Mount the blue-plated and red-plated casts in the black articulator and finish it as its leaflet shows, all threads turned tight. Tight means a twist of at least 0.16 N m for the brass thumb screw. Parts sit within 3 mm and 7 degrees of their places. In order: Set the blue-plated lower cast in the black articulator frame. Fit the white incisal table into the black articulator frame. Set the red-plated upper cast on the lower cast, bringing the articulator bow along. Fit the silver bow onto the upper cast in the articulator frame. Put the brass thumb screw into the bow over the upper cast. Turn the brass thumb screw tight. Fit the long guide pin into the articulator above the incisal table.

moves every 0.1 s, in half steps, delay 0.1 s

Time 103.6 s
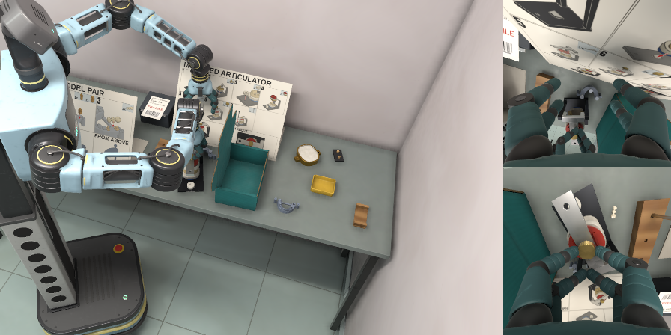C549 R470810529503600508409500541019t519483630i519517630m481506627r481493627e460740450 L474797571501600499600499509072t519544631i519455631m481455631r481544631e405722601

R509498482500634500500e499502502
R506498480500634500500
R501498478500636500500
R498498478498636499500
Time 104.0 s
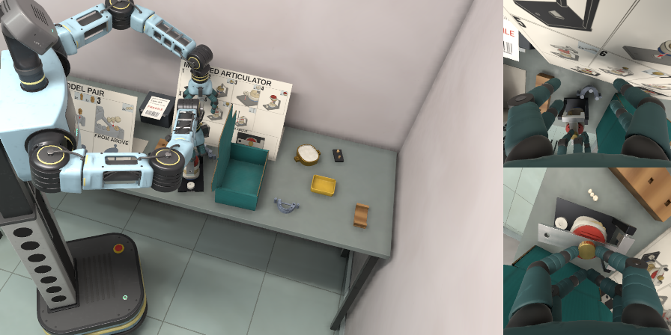C549 R473810527508600503469500595019t519483630i519517630m481506627r481493627e460740450 L474797571501600499600499509072t519544631i519455631m481455631r481544631e405722601

R493498480498634499500
R490498481500634500500e497510505
R486498483500634500500e497510505
R483500486500634500500e496512503
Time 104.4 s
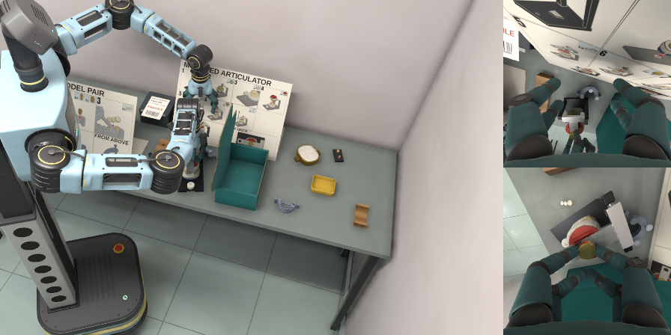C549 R473810523507600496551500586019t519483630i519517630m481506627r481493627e459742450 L474797571501600499600499509072t519544631i519455631m481455631r481544631e405722601

R481500490500634500500e495518504
R479498493500634500500e496516500
R480498496500634500500e496518500
R479500500500634500500e495518502
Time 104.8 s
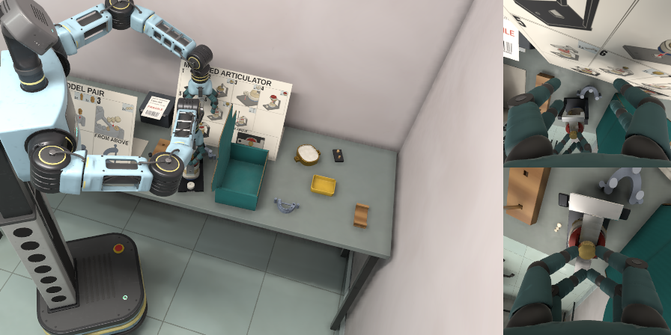C549 R470810521502600492598500520019t519483630i519517630m481506627r481493627e459745450 L474797571501600499600499509072t519544631i519455631m481455631r481544631e405722601

R479500505500636500500e495518502
R480498507500634500500
R483498511500634500500
R488498514500634500500
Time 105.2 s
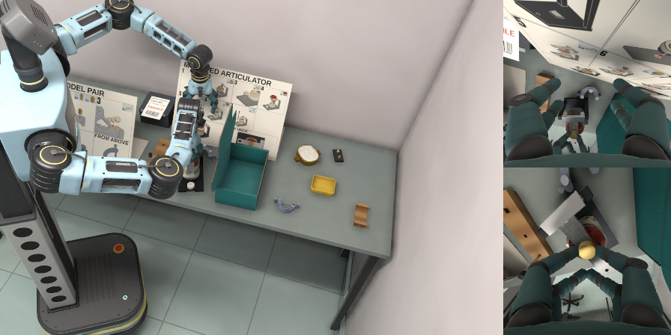C549 R466810522495600493580500441019t519483630i519517630m481506627r481493627e458748450 L474797571501600499600499509072t519544631i519455631m481455631r481544631e405722601

R490498515500628500500
R493500510500588500500e496510503
R495500504500544500500
hold
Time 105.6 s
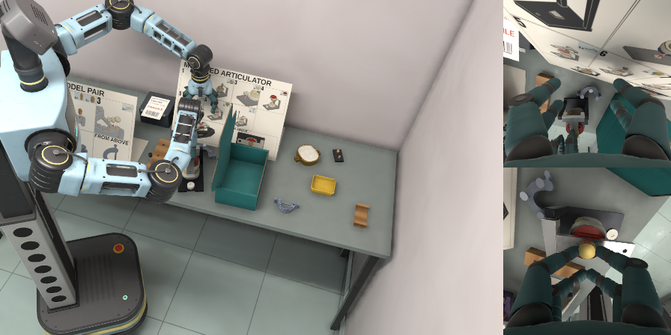C549 R464810525491600499518500402019t519483630i519518631m481506627r481493627e457752450 L474797571501600499600499509072t519544631i519455631m481455631r481544631e405722601

hold
hold
R499498497500498500500t500508498i500486495m500495498r500505498
R499498497500488500500t500503499i500495498m500498499r500502499
R500498491500450500500t500499500i500501500m500501500r500499500
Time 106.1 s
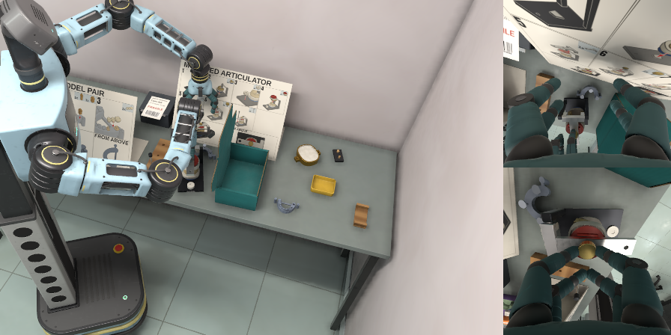C549 R464810525491600499513500401019t519483630i519518631m481506627r481493627e457751450 L474797571501600499600499509072t519544631i519455631m481455631r481544631e405722601

R503498486500406500500t500497500i500503500m500503500r500497500
R508498481500378500500t500496500i500503500m500504500r500496500
R511498483500368500500m500503500e506476501
R513498484500366500500t500500499
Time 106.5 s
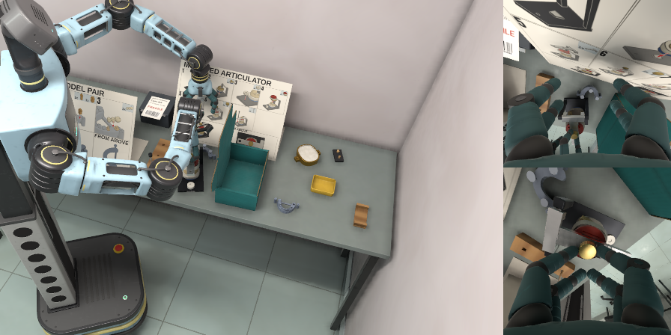C549 R465810523493600495556500417025t519480630i519521631m481508627r481491627e457750450 L474797571501600499600499509072t519544631i519455631m481455631r481544631e405722601

R516498488500366500500t500500501m500508502r500493502
R517498493502366501500i500501500m500510503r500491503
R518498496502366501500t500499501m500511503r500490503e505480503
R518498501500364500500t500499500e505478503
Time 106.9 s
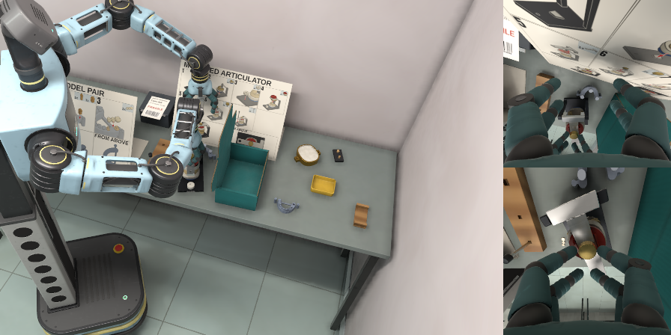C549 R468810521499600491599500486027t519479631i519522631m481514628r481485628e458746450 L474797571501600499600499509072t519544631i519455631m481455631r481544631e405722601

R516498504500364500500m500505502r500495502e504480505
R513498509500366500500t500499500e503486504
R512498511500366500500e503486504
R509498514500366500500e502488501
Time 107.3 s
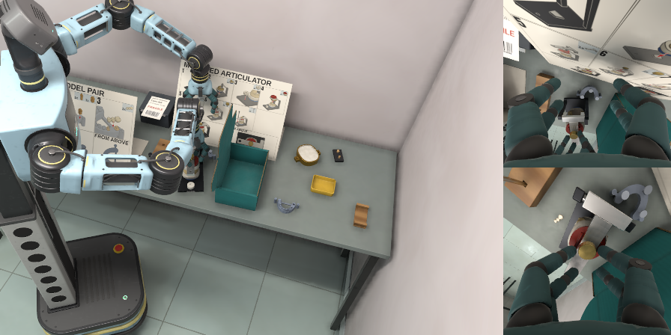C549 R471810522505600493576500565028t519478631i519522631m481522631r481478631e459743450 L474797571501600499600499509072t519544631i519455631m481455631r481544631e405722601

R505498516500364500500e502490501
R502498517500366500500e501492498
R498500517500366500500e501494503
R493498517502366501500e501494498
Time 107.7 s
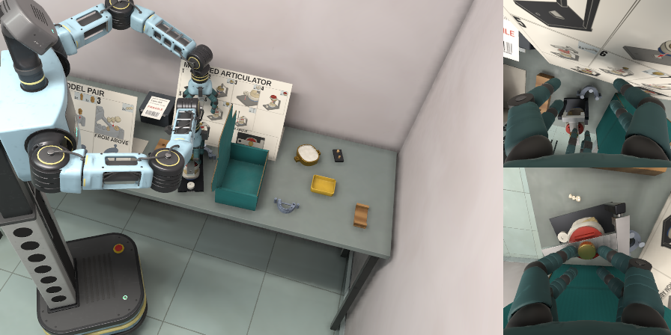C549 R473810525509600500502500600029t519478631i519522631m481523631r481477631e460741451 L474797571501600499600499509072t519544631i519455631m481455631r481544631e405722601

R490498515502364501500e501494498
R486498513500364500500e500496500
R484500509501366498500e501498503
R481500506501366498500e501496503
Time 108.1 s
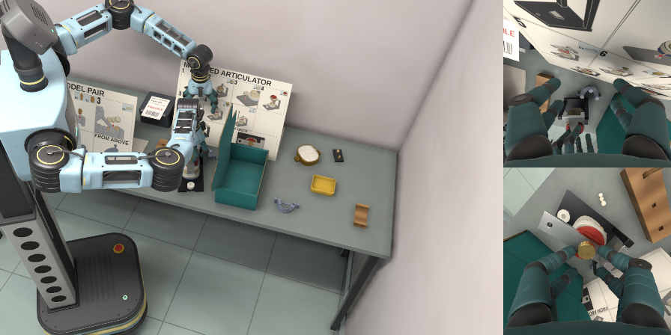C549 R472810528506600506434500576029t519478631i519522631m481523631r481477631e460740450 L474797571501600499600499509072t519544631i519455631m481455631r481544631e405722601

R480500503500366500500
R480498499500366500500
R480500496500366500500
R480500491502364501500
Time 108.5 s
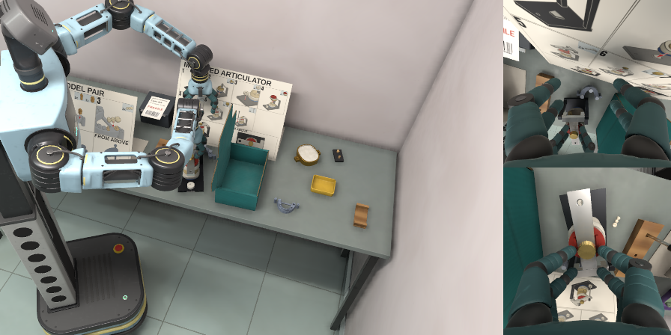C549 R468810530499600508400500491029t519478631i519522631m481523631r481477631e460739450 L474797571501600499600499509072t519544631i519455631m481455631r481544631e405722601

R482500488500364500500e499498502
R484498483500366500500e501494507
R487498482500374500500e500494504
R491498486500412500500
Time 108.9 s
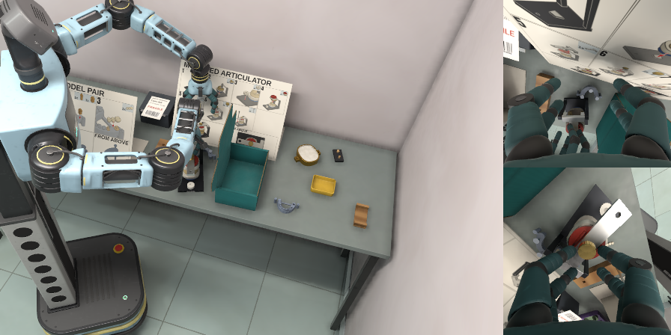C549 R465810528493600505440500420029t519478631i519522631m481523631r481477631e460739451 L474797571501600499600499509072t519544631i519455631m481455631r481544631e405722601

R496500491500456500500
R498500495500486500500
hold
hold
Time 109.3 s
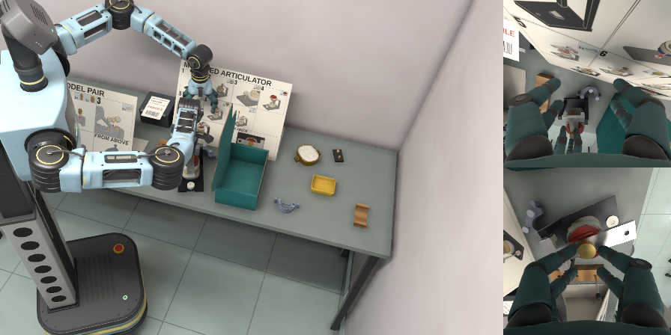C549 R464810526492600502475500403029t519478631i519522631m481523631r481477631e460739451 L474797571501600499600499509072t519544631i519455631m481455631r481544631e405722601

R498498499500502500500t500505500i500496500m500495500r500505500
R498498499500504500500
R498498499500506500500i500496500m500495500r500505500
R498500499500508500500t500501500i500496500m500496500r500504500
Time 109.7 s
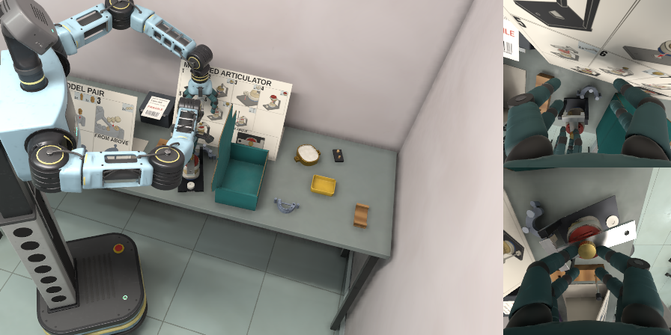C549 R464810527492600502474500403023t519481631i519520631m481519631r481481631e460739451 L474797571501600499600499509072t519544631i519455631m481455631r481544631e405722601

R500500500500516500500t500504499i500494498m500493498r500506498
R501500503500528500500t500509497i500487495m500487495r500513495
R502500505500554500500t500513495i500481492m500483492r500517492
R504498509501580498500i500482493
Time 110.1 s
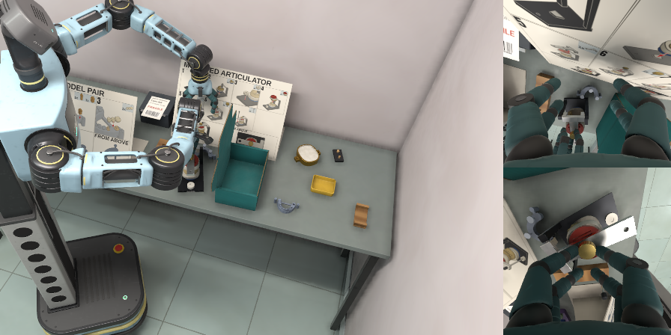C549 R464810527492600503462500407020t519482631i519518630m481510629r481489629e460739451 L474797571501600499600499509072t519544631i519455631m481455631r481544631e405722601

R509498509501606498500t500513495i500481493m500490496r500510496e501500498
R511498508500622500500m500492497r500508497e500500500
R514498508500630500500e500496500
R516498504500634500500
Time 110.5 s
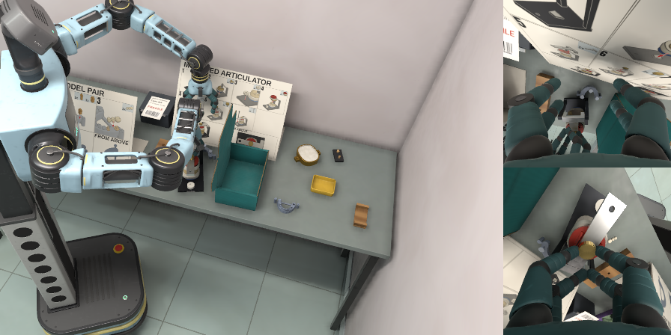C549 R466810529496600507413500450019t519483630i519518630m481506627r481494627e460739451 L474797571501600499600499509072t519544631i519455631m481455631r481544631e405722601

R516498500501634498500
R518498496501634498500t500512496i500482493m500494497r500506497
R515498492500634500500i500483493e499502502
R515498490500634500500t500511497i500483494m500495498r500505498e498500499
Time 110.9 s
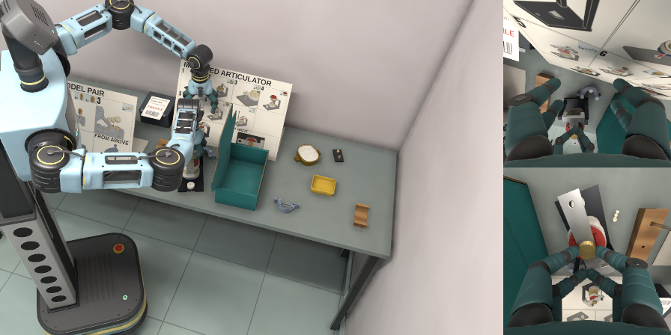C549 R470810530503600508405500530019t519483630i519518631m481506627r481494627e460740450 L474797571501600499600499509072t519544631i519455631m481455631r481544631e405722601

R512498486500634500500i500484494e498502499
R509498482500634500500m500496498r500504498e498504499
R506500480500636500500t500510496i500486495m500497498r500503498e498506504
R501500480500636500500t500509497i500488496m500499499r500501499e497508501
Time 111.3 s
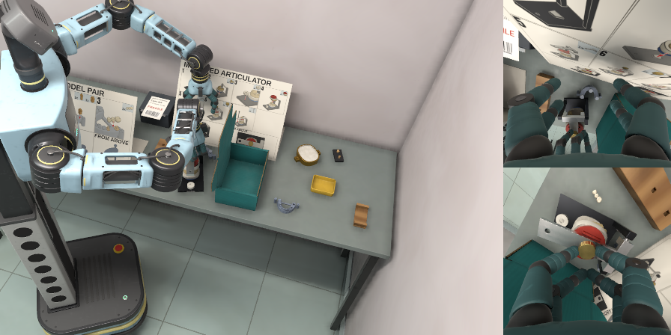C549 R473810528507600504449500586019t519483631i519518631m481506628r481494627e460740450 L474797571501600499600499509072t519544631i519455631m481455631r481544631e405722601

R497498480500634500500t500507498i500490497m500501500r500499500e497512505
R493498480500634500500m500499500e497510501
R490500481500634500500t500509497i500488496r500502499e497512505
R486500483500634500500m500498499e496512503
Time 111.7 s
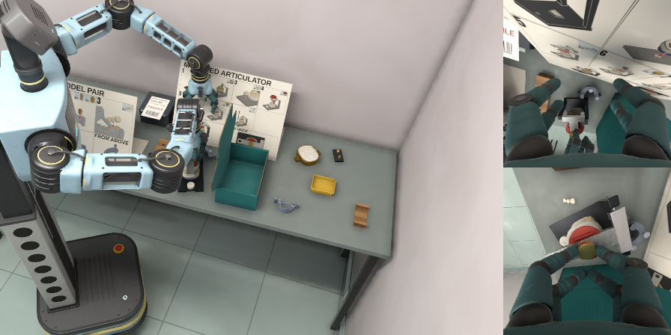C549 R473810523508600497540500592019t518482631i519518631m481507628r481492627e459741450 L474797571501600499600499509072t519544631i519455631m481455631r481544631e405722601

R483500486500634500500e496516503
R482498488500634500500e496516503
R479500493500636500500e495520502
R479500498500636500500e495518502
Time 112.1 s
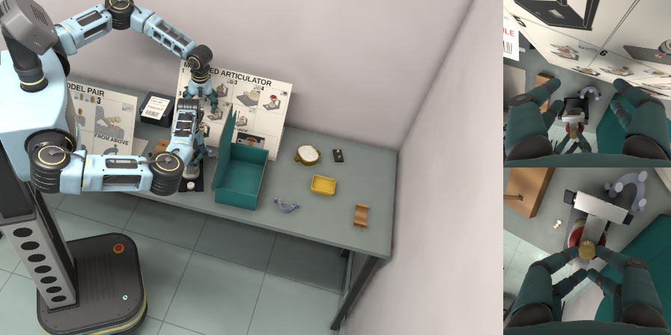C549 R470810521503600492595500532019t518482631i519518631m481507627r481493627e459744450 L474797571501600499600499509072t519544631i519455631m481455631r481544631e405722601

R479500500500634500500e495518502
R479498505500634500500m500498499e495518502
R480500507500634500500i499487495e494520503
R483500511500634500500i499487495r500503499e494520503
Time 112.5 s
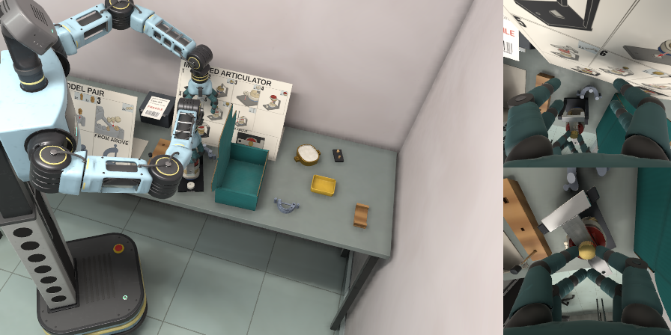C549 R466810522496600493587500450019t518483631i519518631m481507627r481493627e458747450 L474797571501600499600499509072t519544631i519455631m481455631r481544631e405722601

R486500513500634500500i499487495e493520501
R490500515500626500500e493518501
R493500510500588500500
R495498504500544500500
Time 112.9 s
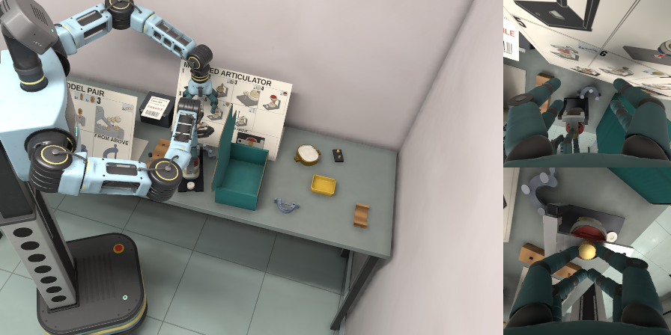C549 R464810524492600498525500403019t518483631i519518631m481507627r481493627e457750450 L474797571501600499600499509072t519544631i519455631m481455631r481544631e405722601

Ri499487495
Ri499487495
Ri499487495
Rt500506498i499490497r500501500
R499500497500498500500t500502499i500497499m500499500
R499500497500488500500t500499500i500501500m500501500r500499500
